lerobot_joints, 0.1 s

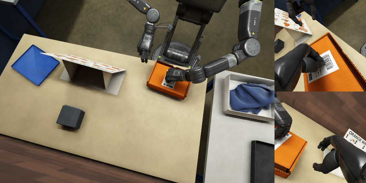R joints 103 52 -114 127 30 -64 97, 485 -170 971, 26 8 -96, 97 -2 26, 49, tips 15 15 124, 23 79 126, 6 79 125, -10 40 66, -21 39 59. L joints 72 19 -72 65 100 -71 -50, 517 9 896, -10 -1 -99, 1 100 -1, 0, tips 14 -57 119, 21 -45 123, 4 -45 121, -12 -50 121, -27 -53 109. Torso joints 305. Base. Camera 964 -21 1818, -29 -14 -95, -38 93 -2
{"right_j1.pos": 102.8, "right_j2.pos": 52.3, "right_j3.pos": -114.2, "right_j4.pos": 126.9, "right_j5.pos": 30.4, "right_j6.pos": -64.2, "right_j7.pos": 97.3, "right_grip.pos": 51, "right_thumb_x.pos": 14.6, "right_thumb_y.pos": 14.9, "right_thumb_z.pos": 124.4, "right_index_x.pos": 23.5, "right_index_y.pos": 79.0, "right_index_z.pos": 125.7, "right_middle_x.pos": 6.2, "right_middle_y.pos": 79.1, "right_middle_z.pos": 125.2, "right_ring_x.pos": -9.7, "right_ring_y.pos": 40.2, "right_ring_z.pos": 65.6, "right_little_x.pos": -21.2, "right_little_y.pos": 39.0, "right_little_z.pos": 59.3, "left_j1.pos": 72.1, "left_j2.pos": 18.6, "left_j3.pos": -71.9, "left_j4.pos": 65.4, "left_j5.pos": 100.2, "left_j6.pos": -71.3, "left_j7.pos": -50.2, "left_grip.pos": 0, "left_thumb_x.pos": 14.1, "left_thumb_y.pos": -56.8, "left_thumb_z.pos": 118.8, "left_index_x.pos": 21.2, "left_index_y.pos": -45.4, "left_index_z.pos": 123.0, "left_middle_x.pos": 4.3, "left_middle_y.pos": -44.9, "left_middle_z.pos": 121.5, "left_ring_x.pos": -12.3, "left_ring_y.pos": -50.1, "left_ring_z.pos": 121.2, "left_little_x.pos": -27.3, "left_little_y.pos": -53.1, "left_little_z.pos": 108.9, "t1.pos": 304.9, "forward.pos": 0.0, "left.pos": 0.0, "turn_left.pos": 0.0}

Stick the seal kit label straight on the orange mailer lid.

{"right_j1.pos": 106.3, "right_j2.pos": 59.9, "right_j3.pos": -116.3, "right_j4.pos": 122.6, "right_j5.pos": 43.0, "right_j6.pos": -51.8, "right_j7.pos": 86.8, "right_grip.pos": 63, "right_thumb_x.pos": 14.6, "right_thumb_y.pos": 7.8, "right_thumb_z.pos": 124.4, "right_index_x.pos": 23.5, "right_index_y.pos": 85.0, "right_index_z.pos": 125.7, "right_middle_x.pos": 6.2, "right_middle_y.pos": 85.1, "right_middle_z.pos": 125.2, "right_ring_x.pos": -9.7, "right_ring_y.pos": 40.2, "right_ring_z.pos": 65.7, "right_little_x.pos": -21.2, "right_little_y.pos": 39.1, "right_little_z.pos": 59.6, "left_j1.pos": 73.1, "left_j2.pos": 19.4, "left_j3.pos": -72.8, "left_j4.pos": 66.9, "left_j5.pos": 101.2, "left_j6.pos": -71.2, "left_j7.pos": -49.1, "left_grip.pos": 0, "left_thumb_x.pos": 19.9, "left_thumb_y.pos": -81.2, "left_thumb_z.pos": 102.0, "left_index_x.pos": 18.4, "left_index_y.pos": -29.1, "left_index_z.pos": 114.2, "left_middle_x.pos": 5.2, "left_middle_y.pos": -40.1, "left_middle_z.pos": 119.5, "left_ring_x.pos": -12.6, "left_ring_y.pos": -51.3, "left_ring_z.pos": 121.9, "left_little_x.pos": -27.4, "left_little_y.pos": -53.1, "left_little_z.pos": 108.9, "t1.pos": 305.5, "forward.pos": 0.1, "left.pos": 0.1, "turn_left.pos": 0.0}
